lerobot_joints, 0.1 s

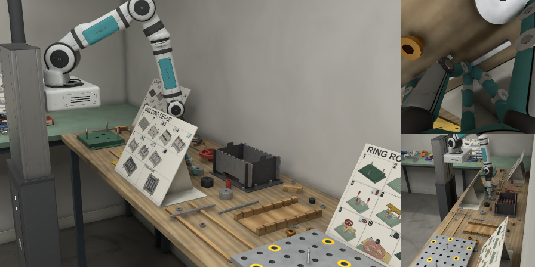R joints 26 53 116 0 11 155, 445 -187 16, 0 0 -100, -100 1 0, 0, tips 0 -5 143, 100 -32 140, 6 8 145, -6 8 145, -97 -32 141. Torso joints 865. Base. Camera -389 -1731 654, 50 82 -27, 85 -52 1
{"j1.pos": 25.9, "j2.pos": 52.6, "j3.pos": 115.5, "j4.pos": -0.4, "j5.pos": 11.4, "j6.pos": 154.8, "grip.pos": 0, "thumb_x.pos": 0.0, "thumb_y.pos": -4.7, "thumb_z.pos": 142.9, "index_x.pos": 100.2, "index_y.pos": -31.7, "index_z.pos": 139.8, "middle_x.pos": 5.7, "middle_y.pos": 7.6, "middle_z.pos": 145.0, "ring_x.pos": -5.7, "ring_y.pos": 7.7, "ring_z.pos": 145.1, "little_x.pos": -97.1, "little_y.pos": -31.7, "little_z.pos": 140.8, "t1.pos": 864.8, "forward.pos": 0.0, "left.pos": 0.0, "turn_left.pos": 0.0}

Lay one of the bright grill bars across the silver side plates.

{"j1.pos": 25.9, "j2.pos": 53.0, "j3.pos": 115.3, "j4.pos": -0.1, "j5.pos": 11.6, "j6.pos": 154.4, "grip.pos": 4, "thumb_x.pos": 0.0, "thumb_y.pos": 12.2, "thumb_z.pos": 130.7, "index_x.pos": 96.4, "index_y.pos": -31.2, "index_z.pos": 141.9, "middle_x.pos": -6.1, "middle_y.pos": -8.5, "middle_z.pos": 131.3, "ring_x.pos": 6.0, "ring_y.pos": -8.5, "ring_z.pos": 131.3, "little_x.pos": -90.1, "little_y.pos": -29.7, "little_z.pos": 144.8, "t1.pos": 864.5, "forward.pos": -0.1, "left.pos": -0.1, "turn_left.pos": 0.0}
